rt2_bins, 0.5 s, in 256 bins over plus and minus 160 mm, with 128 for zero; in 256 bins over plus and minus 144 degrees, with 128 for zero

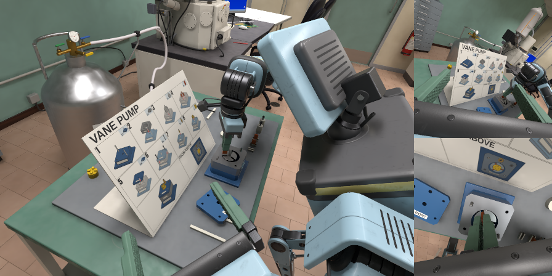R 433 5 119, 0 0 -100, 49 -87 0, 4. L 389 417 331, 71 -68 -16, -62 -72 32, 110. Base. Camera 312 562 588, 25 -74 -62, -92 -38 9

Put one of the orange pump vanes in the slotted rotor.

0 128 128 123 128 128 128 255 128 128 128 128 128 128 0 128 128 128
